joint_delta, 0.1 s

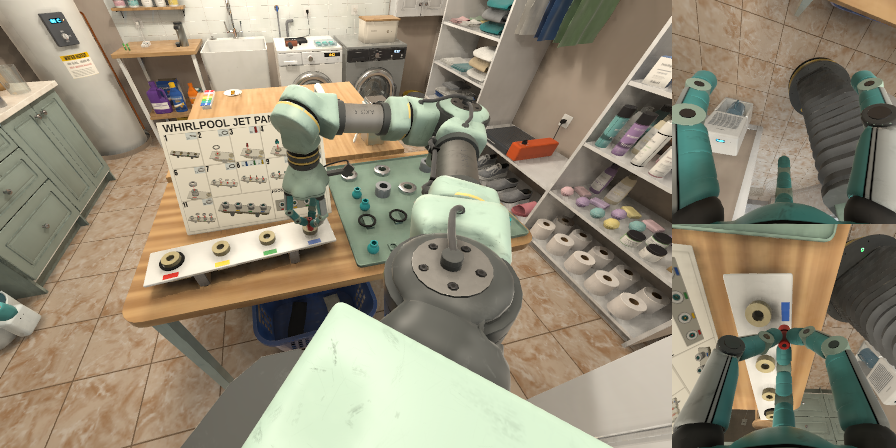R joints 81 83 -74 126 -127 120 74, 339 -414 137, -1 0 -100, -31 95 0, 7, tips 0 -11 146, 10 6 146, -11 6 146. L joints 110 25 -91 95 -111 118 -58, 483 88 261, 0 0 -100, 0 -100 0, 142, tips 0 82 147, 71 -41 147, -71 -41 147. Torso joints 380. Base. Head -59 45. Camera 67 -72 557, 36 -61 -71, -86 -51 0

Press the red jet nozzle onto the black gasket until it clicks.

R511377488445472517556493t500514492i483490488m517490489 L497501500503499498503500 T502 B500500500
